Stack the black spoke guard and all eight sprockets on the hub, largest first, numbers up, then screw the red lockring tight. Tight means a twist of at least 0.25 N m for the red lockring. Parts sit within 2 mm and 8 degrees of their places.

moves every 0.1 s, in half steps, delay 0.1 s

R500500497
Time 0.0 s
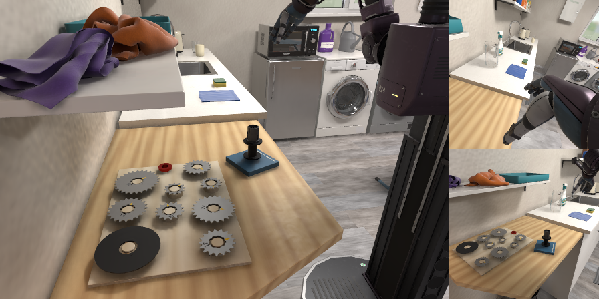C525 R537528492457590499497500600081t513490603i518589604m503590605r489590602l476588586e598461513

B501503501
B504512503
B509524505
B514535507
B517545510
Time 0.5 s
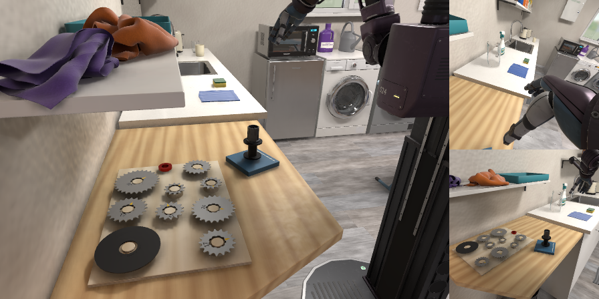C525 R534527482457590498496501600081t513490603i518589604m503590605r489590602l476588586e595461503

B520554512
B522560513
B523563513
B523564514
B523562514
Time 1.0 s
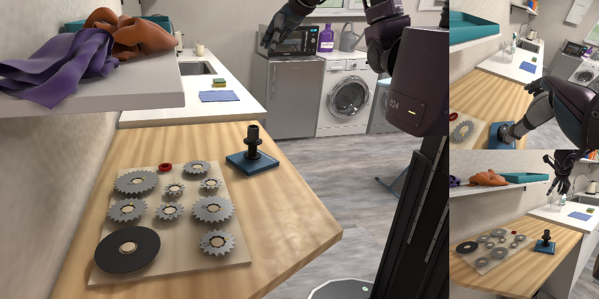C525 R524528445458590496491500600081t513490603i518589604m503590605r489590602l476588586e585461470

B521557513
B519550511
B516542509
B512532506
B507520504
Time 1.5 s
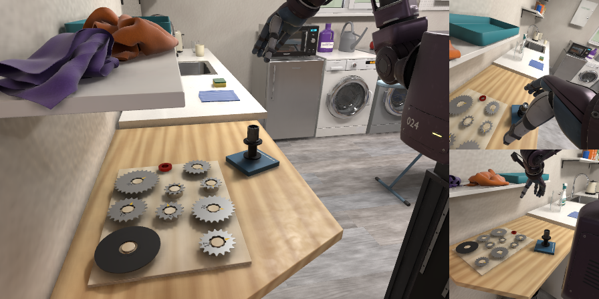C525 R518528415458591495488500599081t513490603i518589604m503590605r489590602l476588586e577461443

hold
hold
hold
hold
hold
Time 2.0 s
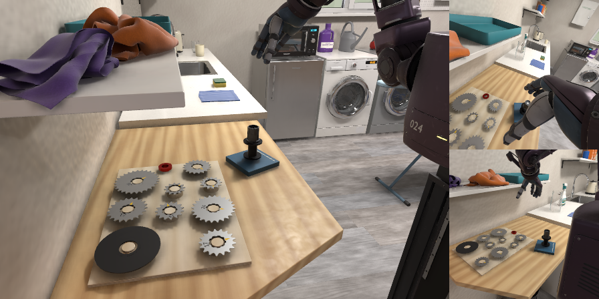C525 R518528415458590494488500599081t513490603i518589604m503590605r489590602l476588586e577461441

hold
hold
Ri501500500r500491501l500498501
Rm501500500r500464495l502480506
Ri502500500m502500500r502447473l505455497
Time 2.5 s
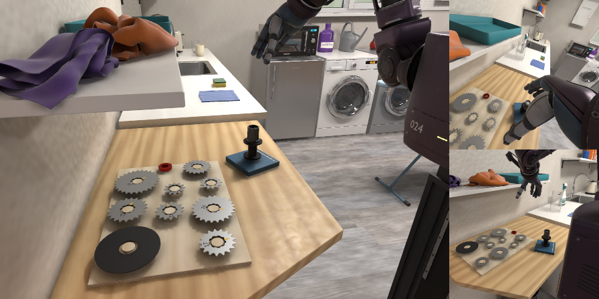C525 R518528414458590494488500599081t513490603i518589604m504590605r489576603l477582589e577461441

Rr502457456l506449473
Rr502481463l503469461
Rl502490471
hold
Rt500501500i500499500m500499500r500500496l501500495
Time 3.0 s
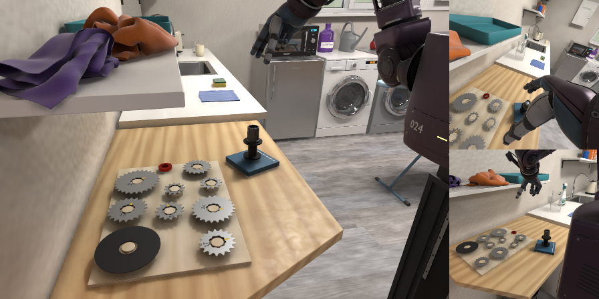C525 R518528414458590495488500599081t513489603i520589604m505590605r491533559l482532554e577461440

R496516495497504500500t500512501i500485501m500488500
R490540488490512498500t500512501
R479570481485522497500t500514501i500488500m500488500l500500499
R471592474478530495500t500513500i500489500m500488500
R468604474475532495500t500513500i500488500m500488500e411542477
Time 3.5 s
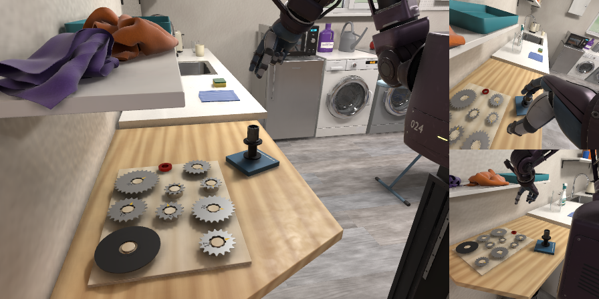C525 R514540411459591491501510600054t513506605i520571605m505574605r491533555l482533550e567464436

R470610473473534496500t500513500i500488500m500488500e408554485
R470610473473534496500t500511500i500488500m500488500e410562488
R470610473473534496500t500510500i500490500m500488500e416568489
R470608473473534496500t500509500i500494500m500495500e417580503
R472608472473534496500t500504500i500497500m500494500e417596519
